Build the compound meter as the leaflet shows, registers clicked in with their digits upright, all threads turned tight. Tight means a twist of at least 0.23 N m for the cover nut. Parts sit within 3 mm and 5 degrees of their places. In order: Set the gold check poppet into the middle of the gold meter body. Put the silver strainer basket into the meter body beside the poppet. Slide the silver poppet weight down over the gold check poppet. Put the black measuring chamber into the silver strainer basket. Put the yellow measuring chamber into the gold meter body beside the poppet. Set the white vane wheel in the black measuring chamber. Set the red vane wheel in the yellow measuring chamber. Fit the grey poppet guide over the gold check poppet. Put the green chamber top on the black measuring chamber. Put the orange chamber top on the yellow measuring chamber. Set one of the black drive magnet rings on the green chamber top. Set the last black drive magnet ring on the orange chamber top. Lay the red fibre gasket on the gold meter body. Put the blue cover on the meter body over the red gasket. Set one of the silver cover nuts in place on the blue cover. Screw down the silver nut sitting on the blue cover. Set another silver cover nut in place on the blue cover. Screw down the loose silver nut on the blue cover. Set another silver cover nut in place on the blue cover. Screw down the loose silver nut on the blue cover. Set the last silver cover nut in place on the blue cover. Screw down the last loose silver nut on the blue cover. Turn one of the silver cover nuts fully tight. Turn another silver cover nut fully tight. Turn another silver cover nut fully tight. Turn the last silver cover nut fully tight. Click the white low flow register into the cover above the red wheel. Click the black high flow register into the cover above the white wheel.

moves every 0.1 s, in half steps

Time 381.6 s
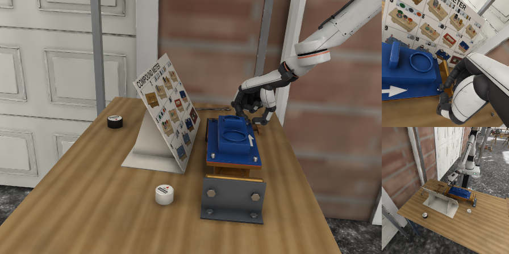C523 R553601501496600502421495561003t524549655i525585657m509561605r486557594l469555584e659468470

R472500470i500499500
R486498460t502501499
R510496478t503503499
R532498506t501501500
R530498530
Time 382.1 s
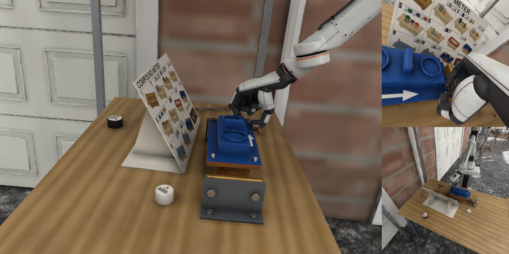C523 R551601495495600503421495561004t525549655i525588658m509561605r486557594l469555584e659468468

R523502542
R498502524i501493497
R474498496
R472498472i500499499
R486498462
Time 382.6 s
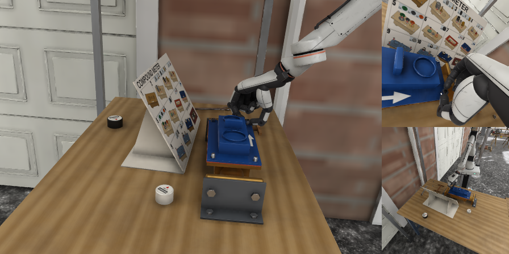C523 R549601498496600502421496561005t523546656i526584656m509561605r486557594l469555584e657469469

R510498478
R532500504
R532498530
R523500544i500497499
R500500526
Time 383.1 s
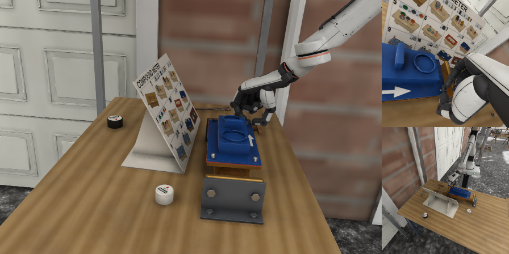C523 R553601500496600503421495561004t524549655i525587657m509561605r486557594l469555584e659467469

R472498494i500496499
R472500470i500499500
R488498462
R510496478t502503499
R532498504
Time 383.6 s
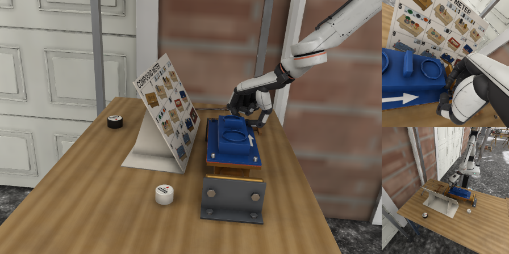C523 R550601495496600503421495561003t524549655i525584657m509561605r486557594l469555584e657468468

R532498530
R523502544
R500502526t499500500i500493497
R472498494i500496498
R472498470i500499500
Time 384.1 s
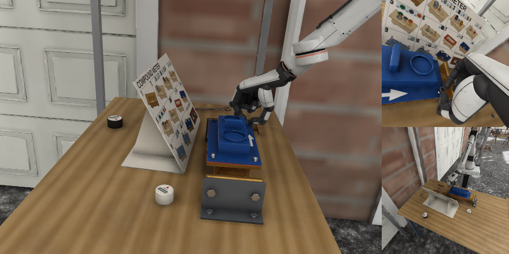C523 R551601500496600502421496561004t522547655i525584656m509561605r486557594l469555584e657468470

R486498462t502502499
R510498478
R532500506
R532498530
R525500544
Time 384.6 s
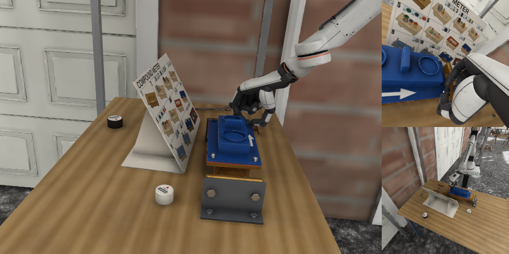C523 R551601496496600503420495560005t524549654i525589659m509561605r486557594l469555584e659467469

R516502532i501494497
Ri500496498
Ri500499499
hold
hold
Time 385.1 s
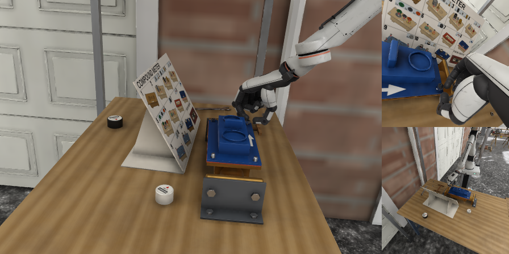C523 R554601501496600502421495561002t524549654i525584656m509561605r486557594l469555584e660467470

hold
hold
R502498502
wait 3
R484498492
R468498482
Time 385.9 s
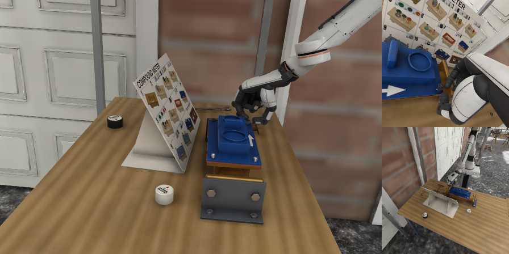C523 R552601501496600503421495561002t524549654i525584656m509561605r486557594l469555584e659468470

R474498468
R490498462
R512498482
R532500508
R530498530
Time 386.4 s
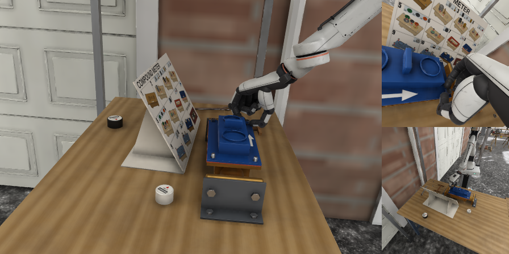C523 R551601496496600503421495561005t524549654i525588658m509561605r486557594l469555584e658468468

R521500542i500496499
R496502522i501494498
R472498492
R474498468i500499500
R488498462
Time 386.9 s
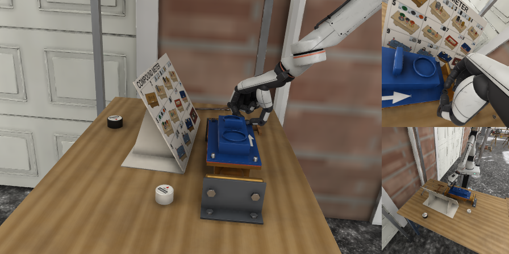C523 R550601498496600502421496561005t523546655i526584656m509561605r486557594l469555584e657468469

R512498480
R534500508
R530498532
R521500542
R494500520i501494497
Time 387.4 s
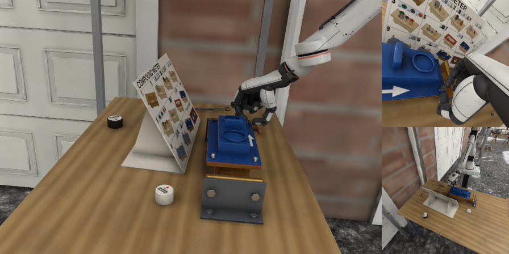C523 R553601500496600503421495561003t524549654i525586658m509561605r486557594l469555584e659467470

R472498492
R474500470i500499499
R490498462
R512498480t502503500i500500501
R532498508
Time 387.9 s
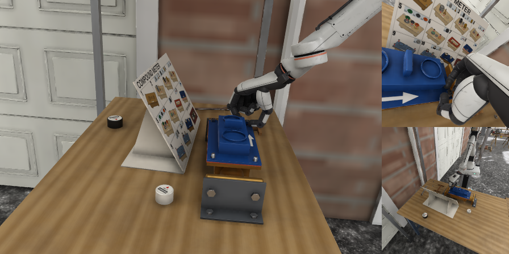C523 R550601495496600503421495561003t524549654i526585656m509561605r486557594l469555584e657468468

R530498532
R523502544i500496498
R496502520i500494497
R472498492t500499500
R474498470i500499500
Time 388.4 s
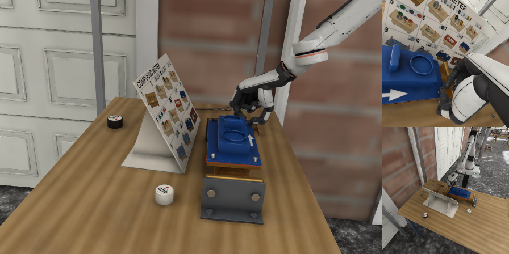C523 R551601500496600502421496561004t523547655i525584656m509561605r486557594l469555584e657468470

R488498462t502502499
R512500480
R534500508i499500500
R530498532i500500499
R523502542
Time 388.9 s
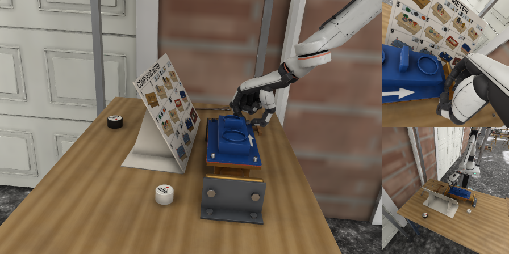C523 R552601498496600503421495561005t525549654i524589658m509561605r486557594l469555584e659467469

R496502520i501494497
R472498494i500497499
R474498470i500499500
R488498462i500500501
R512500480
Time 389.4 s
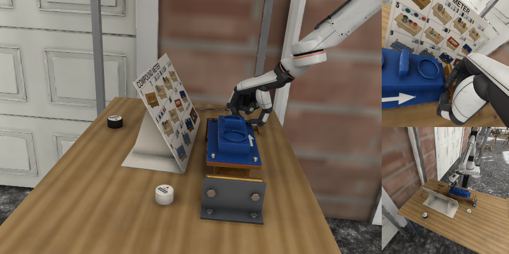C523 R549601496496600502421495561003t524548654i525585656m509561605r486557594l469555584e657469468

R532500508
R530498532
R523500542i500495498
R496500520i501494497
R472498492
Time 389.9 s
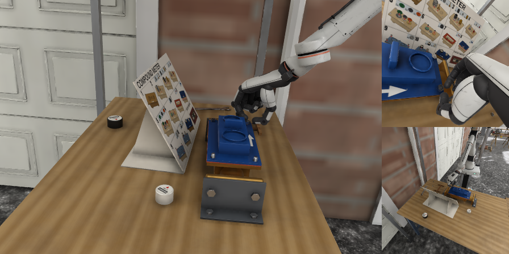C523 R552601501496600502421495561003t525549654i525585657m509561605r486557594l469555584e659468470

R474500470i500499500
R488498464t501502500i499500501
R512498482
R534498508
R530498530
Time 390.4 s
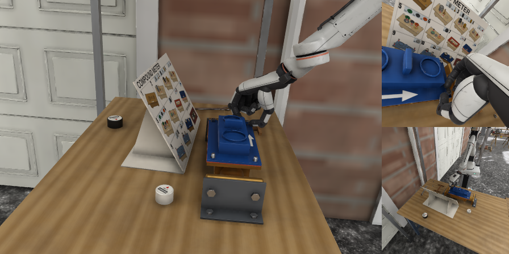C523 R551601496496600503421495560005t524549655i525589659m509561605r486557594l469555584e659468468

R521502542i501495497
R494502520i501494497
R472498492i500498499
R476498470
R490498464
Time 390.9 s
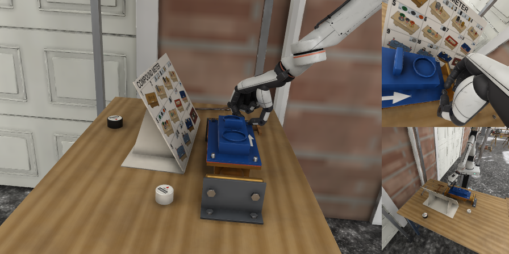C523 R550601498496600502421496561005t522546655i525584656m509561605r486557594l469555584e657468469

R512500480t503503499
R532500508t501501499
R532500532i500499500
R527502544
R512500528t500500501i501494498
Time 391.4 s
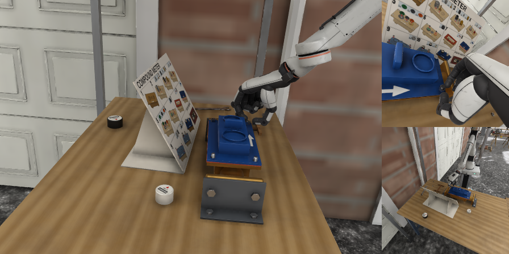C523 R553601499496600503421495561004t525549654i525587658m509561605r486557594l469555584e660467470

R504498510
Ri500499499
hold
R498498500i500501500
R482498492
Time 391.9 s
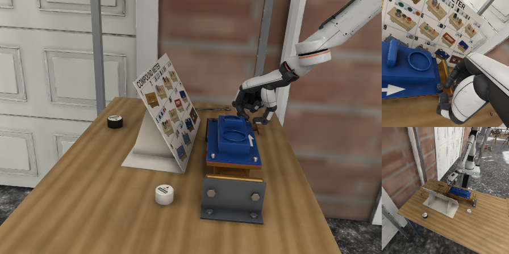C523 R554601502496600502421495561002t525549655i525584656m509561605r486557594l469555584e660467470

R468498482
R474500470
R490498464
R514498480t501503498
R534500508t500501499
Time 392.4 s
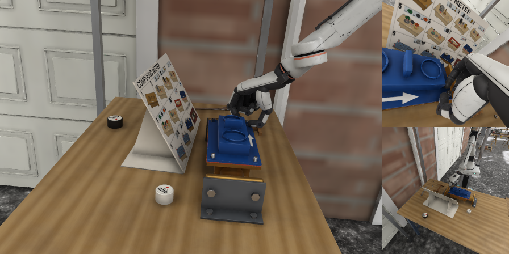C523 R550601495496600503421495561003t525549655i526585656m509561605r486557594l469555584e657468468

R530498532
R523502544i500495498
R494502520i500495499
R470500492
R474498470
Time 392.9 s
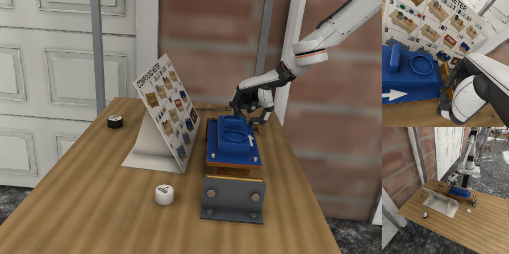C523 R551601501496600502421495561003t524548655i525585656m509561605r486557594l469555584e657468470

R490498462i499500500
R512498480i500501500
R532500508i500501500
R530498532i500499500
R523500542i500495498
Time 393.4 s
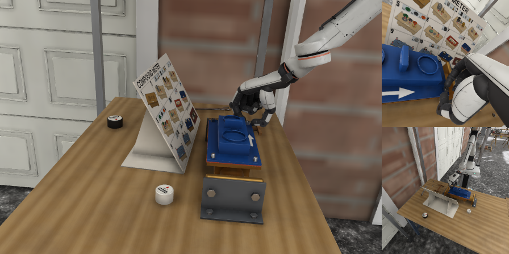C523 R552601498496600503421495561005t524549654i525589658m509561605r486557594l469555584e659467469

R494500520i500494498
R470500494
R474498470i500499500
R490498462
R514500482
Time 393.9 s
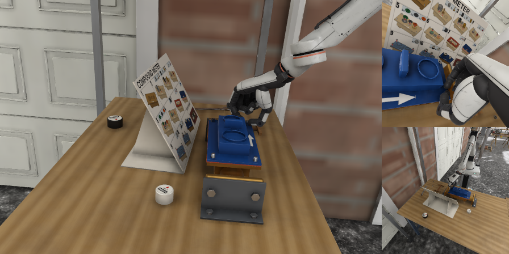C523 R549601496496600503421495561003t524549654i525584657m509561605r486557594l469555584e657469468

R532500508
R530498532
R525500544
R514502528
R504500510i500498499
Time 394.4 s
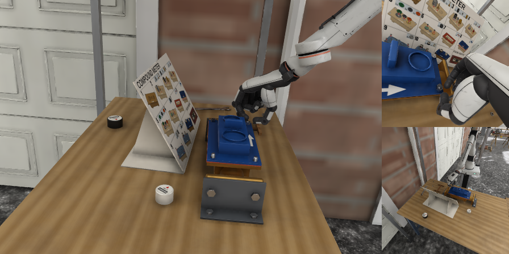C523 R554601502496600502421495561003t524549654i525585657m509561605r486557594l469555584e660467470

Ri500500499
hold
R498498498
R484498492
R470498484
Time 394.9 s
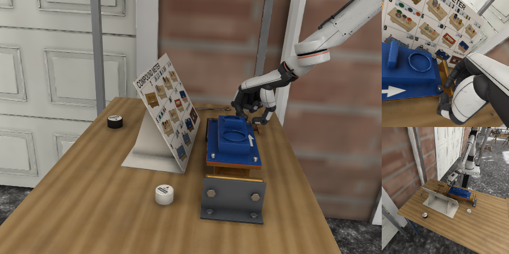C523 R552601501496600503421495561003t524549654i525585656m509561605r486557594l469555584e659468470

R474498470
R488498462500500500500i500500501
R514500480
R534500508
R530496532
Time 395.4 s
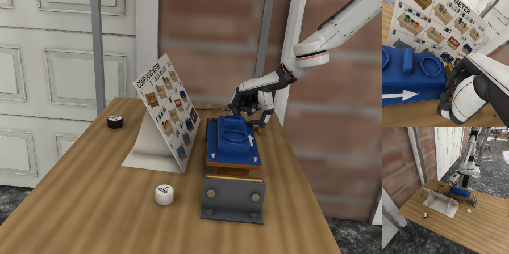C523 R550601495496600503421495561004t524549654i525587658m509561605r486557594l469555584e658468468

R521500542i500495497
R494502520i500494497
R470500492i500498499
R474498470
R490498462
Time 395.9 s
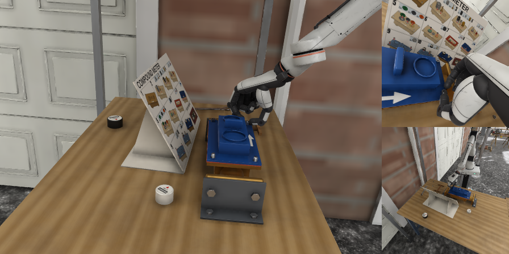C523 R549601498496600502421496561005t523547655i525585656m509561605r486557594l469555584e657469469

R514498482
R532500508
R530498532
R523500542
R494502520i500495499
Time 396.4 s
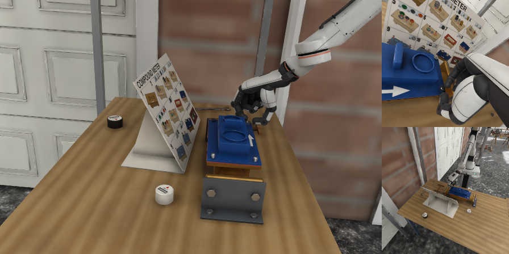C523 R553601500496600503421495561003t524549654i525586657m509561605r486557594l469555584e659467470

R470500494
R474498470i500499500
R490496462
R514500482
R534500508
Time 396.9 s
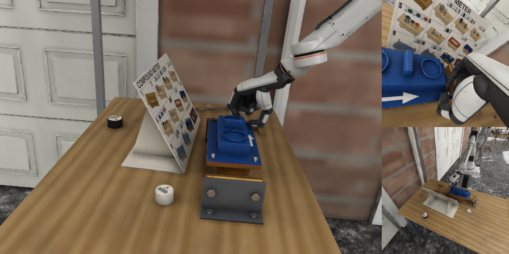C523 R549601495496600503421496561003t524549654i525584657m509561605r486557594l469555584e657468468

R530498532500504500500
R523500542
R496502520498506500500i500495498
R470500494500508500500
R472498472502508500500i500499500
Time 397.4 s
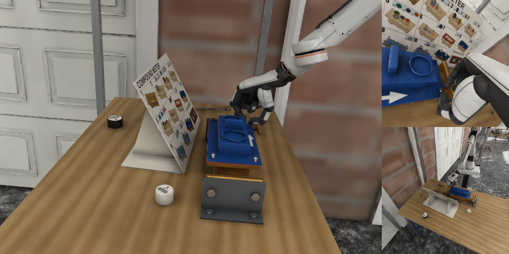C523 R551601500497600502424496564005t523547655i525584656m509561605r486557594l469555584e657469469

R488498462500506500500i500500501
R512500480500506500500
R534500506500506500500
R534498530500506500500i500499499
R529500544500508498500
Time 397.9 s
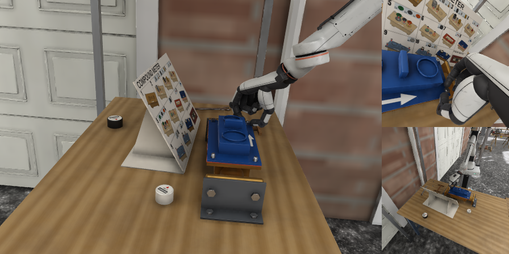C523 R552601497496600503427495568005t524549654i525589659m509561605r486557594l469555584e658468468

R500502526498508500500i500494497
R470498498500506500500i500498499
R470500474502506500500i500499500
R482496462502506502500
R508498478500506500500
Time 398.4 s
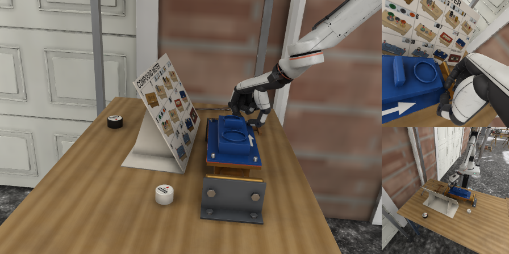C523 R549601497497600503431496572004t523547655i525584657m509561605r486557594l469555584e654470467

R532500502500506500500
R536498526500506500500
R532502540500508498500
R502502524498506500500i500495498
R470498500500506500500
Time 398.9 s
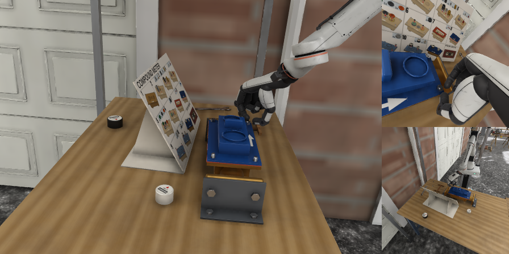C523 R553601500497600503436496576003t524549654i525585657m509561605r486557594l469555584e656469468

R468498478500506500500
R478498466500506500500i500500501
R508500478502506500500t503503499
R534500500502506500500t501501500
R538498522i500499499
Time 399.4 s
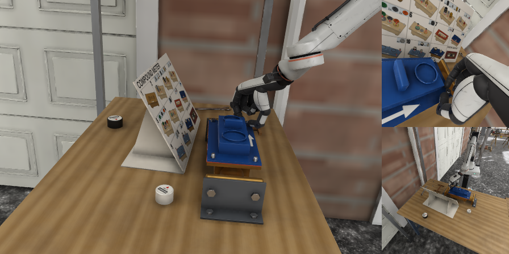C523 R550601495497600504440495580005t525549654i525589659m509561605r486557594l469555584e654470465

R536502538
R522502526498502500500i500495498
Ri500498499
Ri500499500
hold
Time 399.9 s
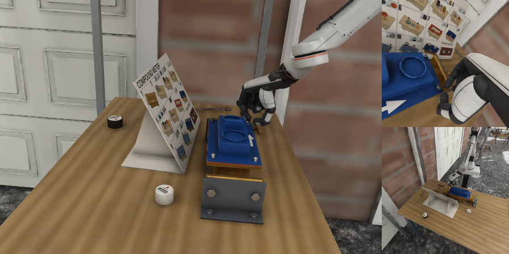C523 R555601501497600503441496581002t525549655i525584656m509561605r486557594l470555584e657468467

R502496504t499497500i499503500
R502488522498506498500t499493500i499506500
R503482544496512498500
R505484568494522498500t500496500
R505490586496530498500
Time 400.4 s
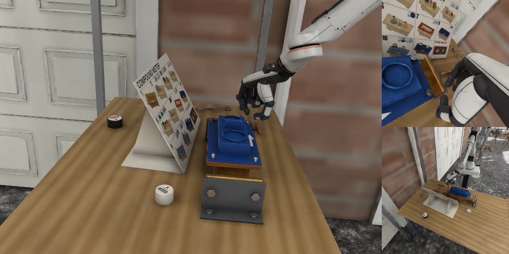C523 R555598509499600501449499586012t524543655i525590657m509561605r486557594l469555584e656469470

R505496588498534498500
R507500582500534498500
R507500576502536500500
R505500574502536500500
R505500570502536500500
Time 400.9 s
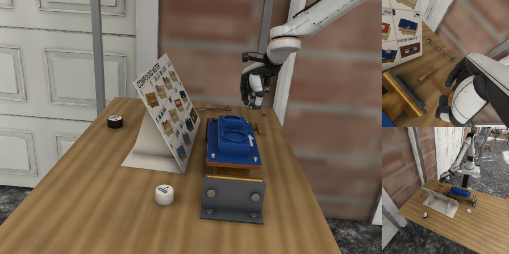C523 R557598532500600499480501598012t524542655i525590657m509561605r486557594l469555584e649474477

R505502566502534500500
R505504566502534500500
R505508566502536500500
R507510566502536500500
R507512564502536500500
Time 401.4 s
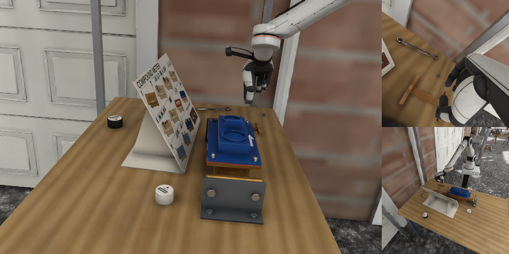C523 R558600550499600499513501599012t524542655i525590657m509561605r486557594l470555584e641482485

R505514564502534500500
R505518564502534498500
R505526566502534498500
R505534566502534500500
R505544562502534500500
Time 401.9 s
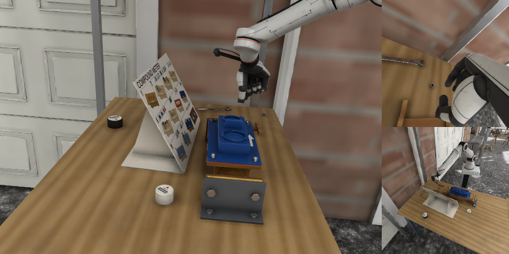C523 R559607568500600499545501589012t524542655i525590657m509561605r486557594l470555584e631496495

R507554556502534500500
R505562542502528502500
R504560528502522502500
R502548512502516500500
R502536504502510500500
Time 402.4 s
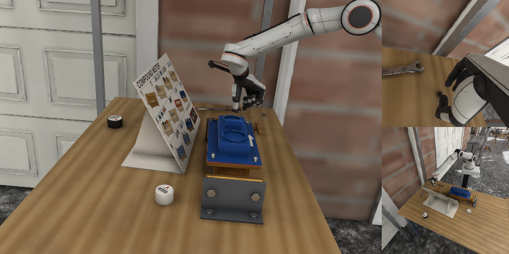C523 R559623579500600499566500575012t524542655i525590657m509561605r486557594l469555584e623516504

R500516500
R502502500
hold
hold
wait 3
R502496496
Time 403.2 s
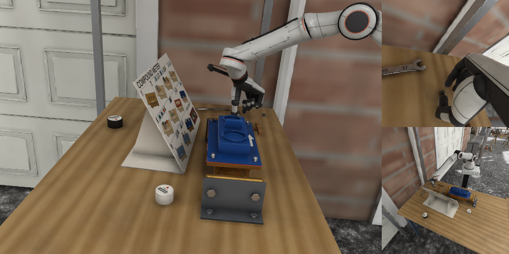C523 R559625579500600500567500574012t524542655i525590657m509561605r486557594l469555584e623518504

hold
hold
hold
R500500500
R498502500
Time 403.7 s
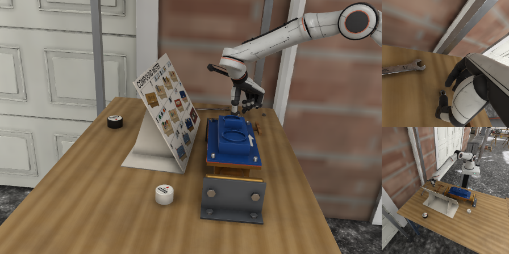C523 R559625579500600500567500574012t524542655i525590657m509561605r486557594l470555584e623518504

R496506502500498500500
R498508500
R500508500
R502506498
R502508498
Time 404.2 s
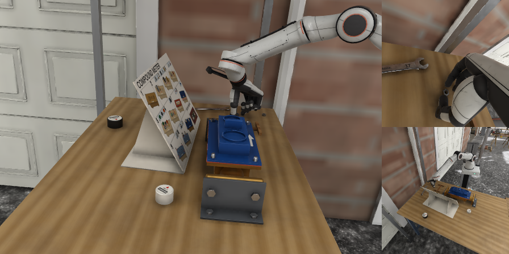C523 R558628579500600500566500575012t524542655i525590657m509561605r486557594l470555584e622520504

R502510498
R502510500
R502498498
R502496498
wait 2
Ri500501500
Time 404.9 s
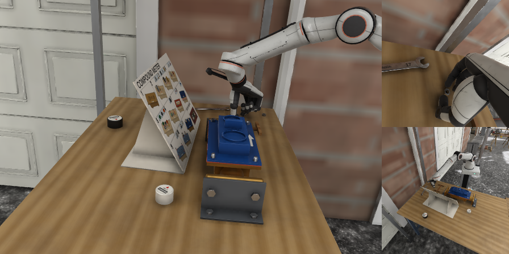C523 R558629579500600500566500575012t524542655i525590656m509561605r486557594l470555584e622521505

hold
Rt500503500i500499500
Rt500506500i500495500
R504496500t500505500
Ri500495500
Rt500502500i501495500
Rt500502500i501495500
